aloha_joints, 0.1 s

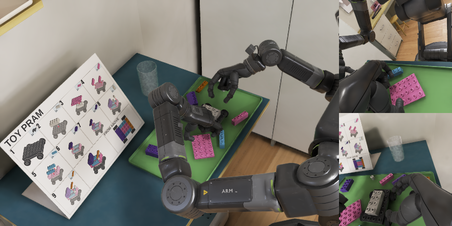R joints 21 30 -13 118 52 -70 56, 473 -118 65, 0 77 -64, 99 -9 -11, 44, tips 15 17 124, 24 76 125, 6 77 125, -10 40 66, -21 39 59. L joints 67 22 -59 82 100 -100 -79, 431 58 45, 0 -1 -100, 72 70 -1, 34, tips 15 -13 111, 15 -81 112, 6 -44 74, -10 -40 66, -21 -39 60. Torso joints 264. Base. Camera -26 767 1034, 44 -54 -71, -82 -57 -8
[1.166, 0.392, -1.023, 1.433, 1.744, -1.740, -1.374, 0.36, 0.015, -0.013, 0.111, 0.015, -0.081, 0.112, 0.006, -0.044, 0.074, -0.010, -0.040, 0.066, -0.021, -0.039, 0.060, 0.370, 0.527, -0.224, 2.060, 0.912, -1.220, 0.974, 0.46, 0.015, 0.017, 0.124, 0.024, 0.076, 0.125, 0.006, 0.077, 0.125, -0.010, 0.040, 0.066, -0.021, 0.039, 0.059, 0.264, 0.000, 0.000, 0.000]

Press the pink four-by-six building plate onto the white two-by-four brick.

[1.161, 0.382, -1.034, 1.411, 1.739, -1.758, -1.429, 0.36, 0.015, -0.012, 0.111, 0.015, -0.081, 0.112, 0.006, -0.044, 0.075, -0.010, -0.040, 0.067, -0.021, -0.039, 0.060, 0.367, 0.527, -0.224, 2.064, 0.908, -1.220, 0.976, 0.46, 0.015, 0.017, 0.124, 0.024, 0.076, 0.125, 0.006, 0.077, 0.125, -0.010, 0.041, 0.066, -0.021, 0.039, 0.059, 0.264, 0.000, 0.000, 0.000]
